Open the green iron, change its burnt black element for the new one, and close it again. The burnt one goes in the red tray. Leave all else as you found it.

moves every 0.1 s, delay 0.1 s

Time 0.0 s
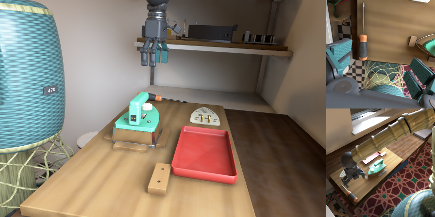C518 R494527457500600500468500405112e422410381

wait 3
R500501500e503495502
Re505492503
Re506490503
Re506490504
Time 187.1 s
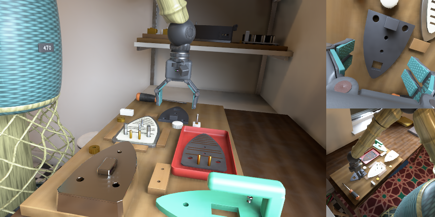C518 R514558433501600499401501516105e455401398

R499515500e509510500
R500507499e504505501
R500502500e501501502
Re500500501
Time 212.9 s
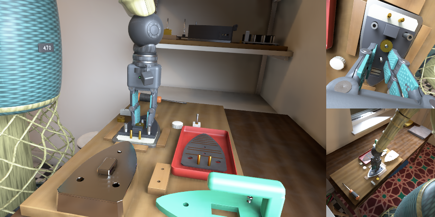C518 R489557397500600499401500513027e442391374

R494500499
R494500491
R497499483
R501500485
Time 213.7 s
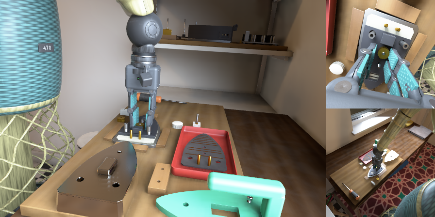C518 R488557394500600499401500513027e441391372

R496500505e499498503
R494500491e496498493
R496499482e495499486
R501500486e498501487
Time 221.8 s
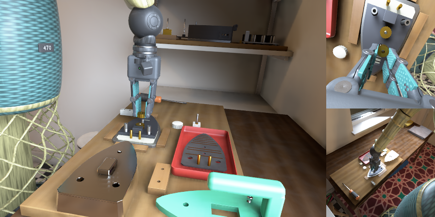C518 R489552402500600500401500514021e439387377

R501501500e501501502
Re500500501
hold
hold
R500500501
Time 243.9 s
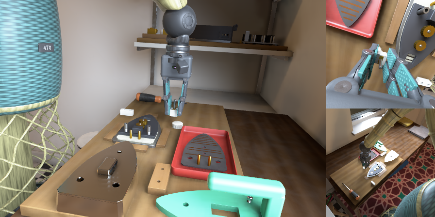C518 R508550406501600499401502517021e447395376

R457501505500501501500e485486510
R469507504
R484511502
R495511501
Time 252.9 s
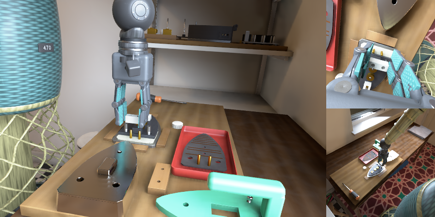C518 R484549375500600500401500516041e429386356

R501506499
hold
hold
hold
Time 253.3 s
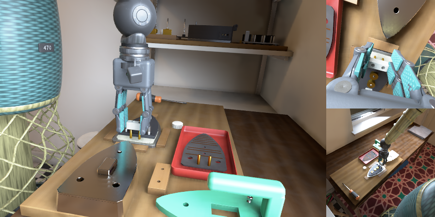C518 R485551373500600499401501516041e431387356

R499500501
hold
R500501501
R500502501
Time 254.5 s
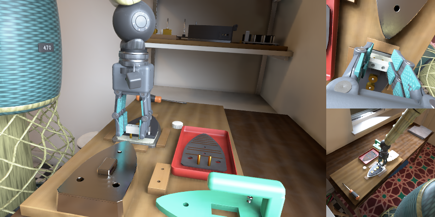C518 R485554373500600499401501516041e433389358

R500509500
R500507500
R500504500
hold
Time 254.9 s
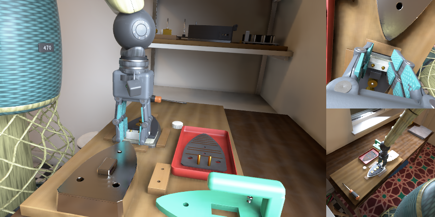C518 R485558373500600499401501516041e436391359

hold
R500501500499500500514
hold
hold
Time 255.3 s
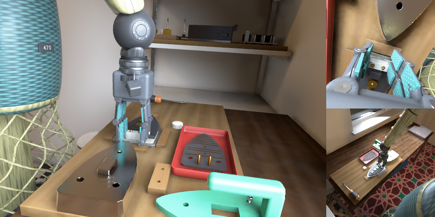C518 R485558373500600498401501516045e436391359

hold
R499494500
R499485501e487493491
R499480493e480491483
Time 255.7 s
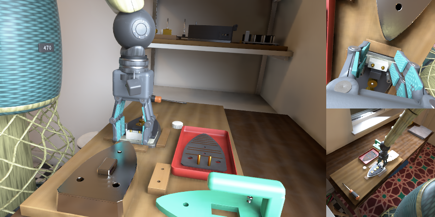C518 R485556373500600498401501516055e436390360

R497479479e474491476
R495482467501500500481e472493470
R493487460e473497467
R493490457e474500466
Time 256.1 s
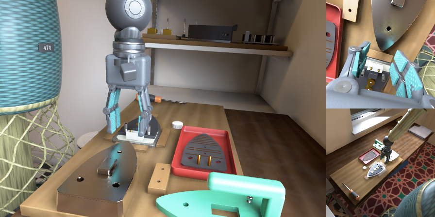C518 R483548363501600499401501516047e425386350

R494492457e474502468
R494492458e476502472
R494494462e479503475
R495497469
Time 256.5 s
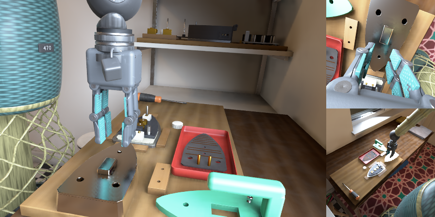C518 R480544344501600499401501516036e413387335

R497502478
R499503488
hold
hold
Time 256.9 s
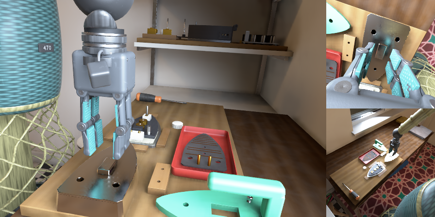C518 R478545336500600499401501516036e409389329

hold
R500507500
R500515500500499499500
R500519500
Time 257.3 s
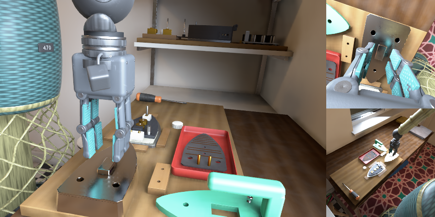C518 R478547336501600499401501516036e410389329

R500518501e514509499
R500511501
R500505500
R500501500
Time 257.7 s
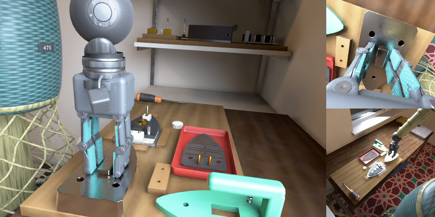C518 R478553336501600499401501515036e416393329

hold
R500500500500500500464
hold
hold
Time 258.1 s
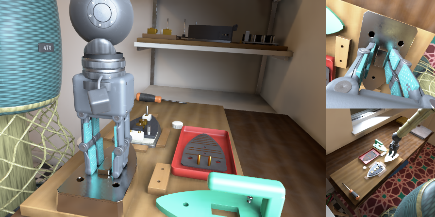C518 R478553336501600499401501515023e416393329

hold
R500499501
R500492501
R501484504
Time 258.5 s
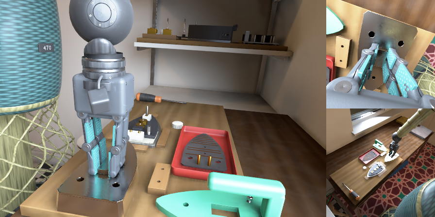C518 R478553336501600499401501515022e416393329

R502478517
R504475531e494485518
R507476542e499484524
R507478549500501501500e503486528
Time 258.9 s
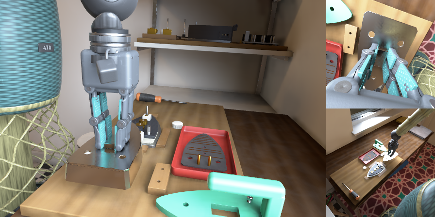C518 R480544345501600499401502515021e412387334

R508479550e503487529
R508479551e503488528
R508479551e502488527
R508480551e502490526
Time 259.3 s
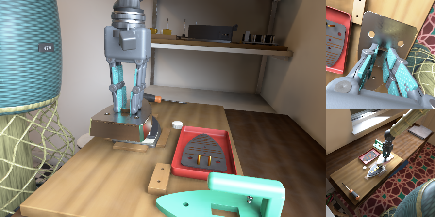C518 R484534367501600498401501516021e414381348

R508480551e502491526
R507484549501501500500e504493526
R506502539e514501523
R504522526e525509520
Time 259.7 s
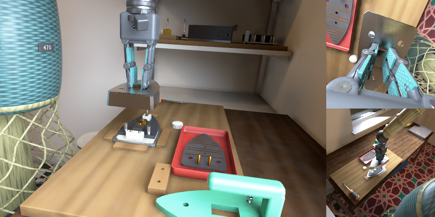C518 R487528386501600498401501517021e415376361

R503534512e530514514
R501534503e529515510
R500526500500500500500e522512507
R499517500
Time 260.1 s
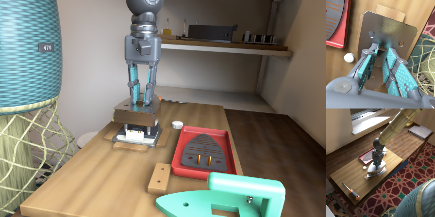C518 R488541393500600499402500517021e427381368

hold
R500501500
hold
hold
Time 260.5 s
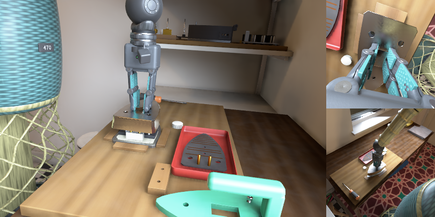C518 R488544393500600498402501517021e431383370

R500500500501500500500
R500500499
R501502498501500499500
R501505499
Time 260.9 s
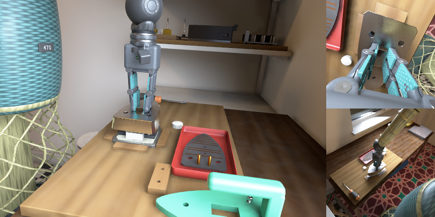C518 R488544393500600499402500517021e431383369

R500507501
R499509501
R500511500
R500512499
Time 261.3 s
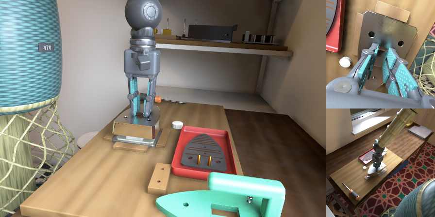C518 R488548393501600500402501517021e433385369

R500510499
R500506500
hold
hold
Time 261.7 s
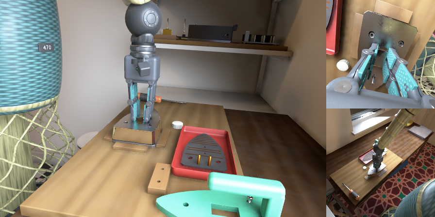C518 R488551392501600499402501517022e436387372

R499503499
R499502499
R500502499
R501502499
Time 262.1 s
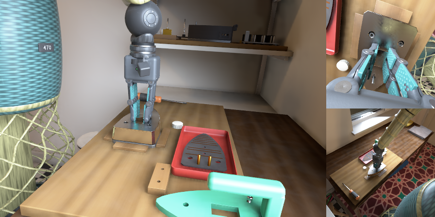C518 R488551392501600499402501517021e436387371

R502502500
R502502501
R501502502
R501502503
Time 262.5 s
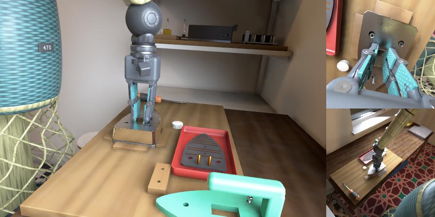C518 R488551392501600499402501517021e436387372

R500502503
R499502502
R498502501
R497502501
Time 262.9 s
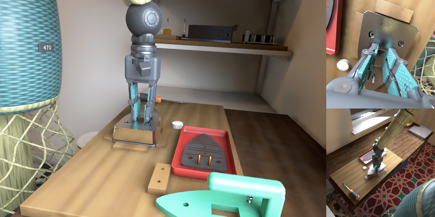C518 R488551393501600499401501517021e436387372

R497502500
R499501499
R499500498
Re500501495
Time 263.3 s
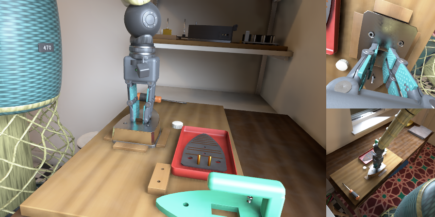C518 R488551392501600500402501517021e436387371

R500500498
R501500498
R501500499
R501500500
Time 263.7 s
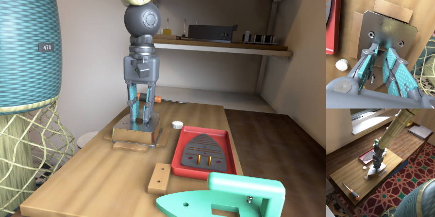C518 R488551392501600500401501517021e436387369

R501501500
hold
hold
R500502500500500500514
hold
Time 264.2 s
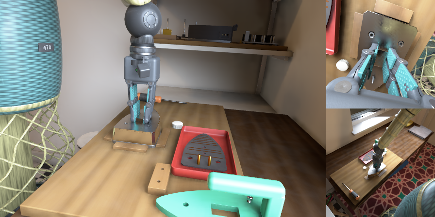C518 R488552392501600500401501517021e437387370

hold
hold
R500495500
R501485498500499500500
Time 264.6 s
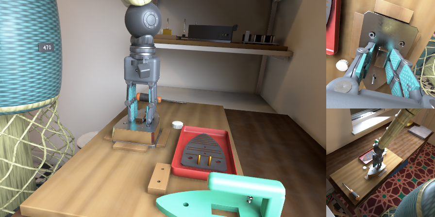C518 R488552392501600500401501517035e437387370

R506480490500493500500
R513483476500485500500
R520489465500479500512
R522495460500475501500e492518445
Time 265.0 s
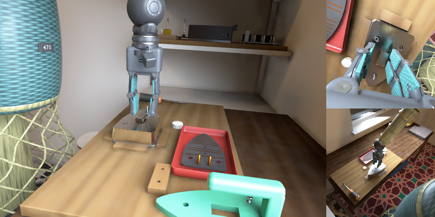C518 R490545389501600500400501509036e431386361

R523497460499474500500e493523446
R523497459499475500500e493523450
R522497460499475500500
R523497460500474500500
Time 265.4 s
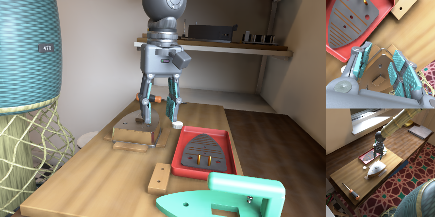C518 R500543369500600500405500468048e427395337

R523498460500474500500
R523497459499475499500e492525464
R522497460499475499500
R522497460499474499500
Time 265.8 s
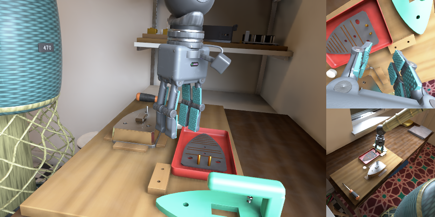C518 R510542351500600500425500434048e424406320

R523497460499474499500
R523498460499475500500e497526476
R522498462499476500500
R519499465500478499500
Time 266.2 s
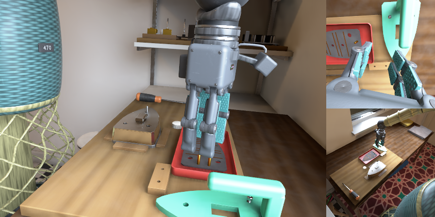C518 R520540333500600499456499410048e422418308

R516501472500482499500
R511504481499487499500
R507504490499493499500
R502502497499497500500
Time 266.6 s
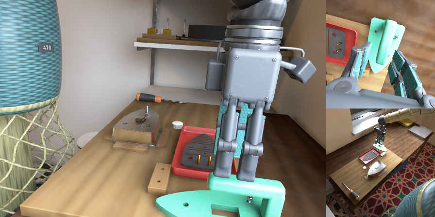C518 R527541320501600499482500402048e422426302

hold
R500499501
hold
hold
